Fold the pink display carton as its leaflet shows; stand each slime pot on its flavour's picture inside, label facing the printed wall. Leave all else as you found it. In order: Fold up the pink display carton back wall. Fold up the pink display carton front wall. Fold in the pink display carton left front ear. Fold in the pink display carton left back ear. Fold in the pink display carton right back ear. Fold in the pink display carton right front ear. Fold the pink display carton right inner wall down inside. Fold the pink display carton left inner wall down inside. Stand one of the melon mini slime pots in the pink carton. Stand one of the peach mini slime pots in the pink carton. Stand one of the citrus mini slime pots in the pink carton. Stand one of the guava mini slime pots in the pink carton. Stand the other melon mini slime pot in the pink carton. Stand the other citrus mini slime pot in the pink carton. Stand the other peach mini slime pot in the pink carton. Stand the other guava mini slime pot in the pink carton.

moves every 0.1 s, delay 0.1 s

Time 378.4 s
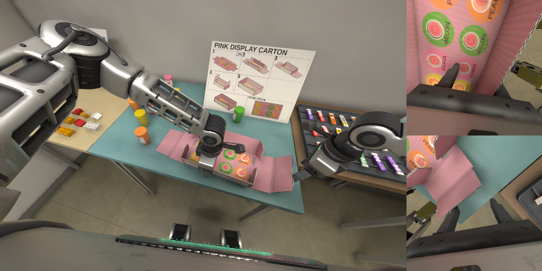C551 R578601301489599504578506562076e630528247 L507617310500600501468501405066e447524319 E506552

R480482514500507503505
R476485517499504504500
R473487520496501505503e491495532
R470490522490499503500e484493545
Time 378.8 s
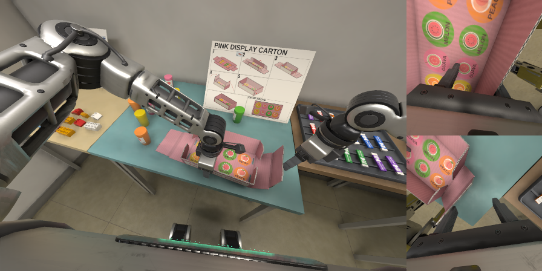C551 R568593307485599503582511556083e627527258 L507617310500600501468501405066e447524319 E506552

R469495524486499502506
R472504530486499507500
R479513534489500513500
R484521531491502514500
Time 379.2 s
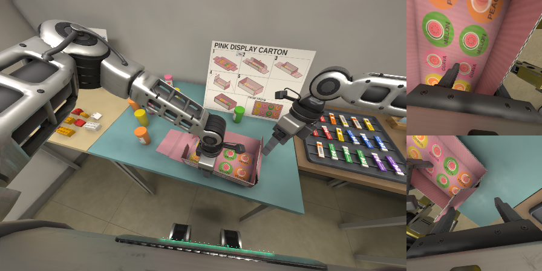C551 R557591317479597486580525554089e619527274 L507617310500600501468501405066e447523319 E506552

R488525524492502513500
R494518514496502508500
hold
R501502502
